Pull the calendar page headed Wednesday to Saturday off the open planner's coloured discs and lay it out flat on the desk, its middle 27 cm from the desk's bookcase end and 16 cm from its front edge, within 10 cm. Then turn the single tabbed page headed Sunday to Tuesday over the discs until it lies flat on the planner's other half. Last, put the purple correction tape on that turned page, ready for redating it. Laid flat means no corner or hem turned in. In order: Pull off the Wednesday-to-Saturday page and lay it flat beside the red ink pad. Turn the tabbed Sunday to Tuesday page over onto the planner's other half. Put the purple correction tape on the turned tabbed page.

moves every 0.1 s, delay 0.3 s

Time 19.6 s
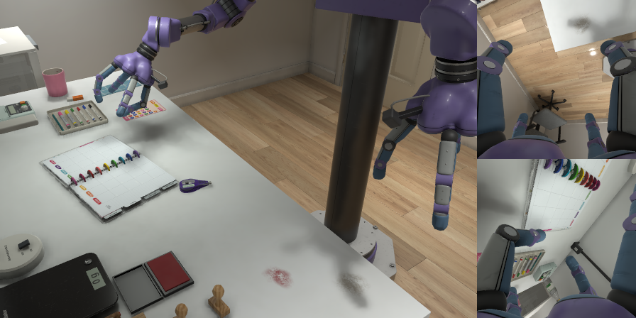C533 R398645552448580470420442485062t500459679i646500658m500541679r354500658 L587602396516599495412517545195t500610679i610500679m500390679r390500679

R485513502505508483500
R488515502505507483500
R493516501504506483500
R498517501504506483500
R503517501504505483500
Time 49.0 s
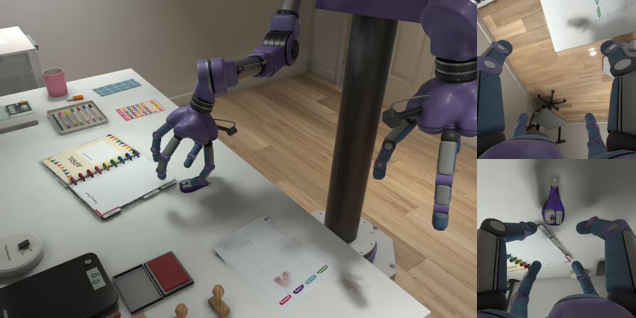C533 R457659488461591487459470414102t500439679i561500679m500561679r439500679 L587602396516599495412517545195t500610679i610500679m500390679r390500679

R500513503r501500500
R500519503t500504499i495500499m500495499r506500499
R501519501t500505500i495500500m500495500r505500500
R502517501t500501500i500500501m500500501r501500500
R502513501500500500500t500503500i495500500m500496500r505500500
R502509501t500504500i495500500m500495500
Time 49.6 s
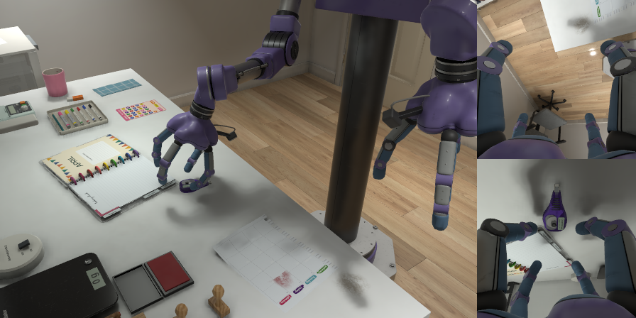C533 R457667489461591487459470414095t500443679i557500679m500557679r444500679 L587602396516599495412517545195t500610679i610500679m500390679r390500679

R503506501r505500500
R503503500t500504500i495500500m500495500r504500500
R503502500t500510500i495500500m500490500r505500500
R502502500t500504500i495500500m500495500r505500500
R502502501t500508500i490500500m500491500r510500500
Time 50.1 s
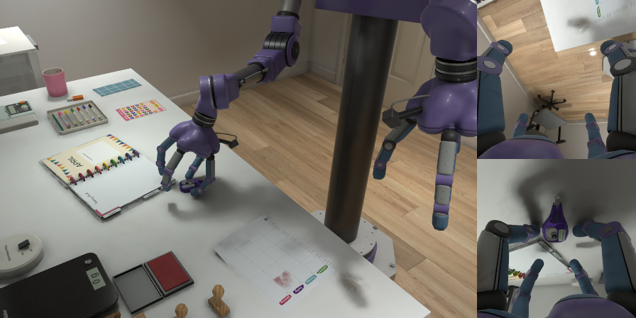C533 R458670489461591487459470414086t500447679i552500679m500553679r449500679 L587602396516599495412517545195t500610679i610500679m500390679r390500679

R501502501t500504500i495500500m500495500r505500500
R501502500t500505500i495500500m500495500r505500500
Rt500501499i497499499m500498499r502500499
R500500500t500504498i491499497m500493497r508500497
R500496500t500508497i486498495m500488495r512500495
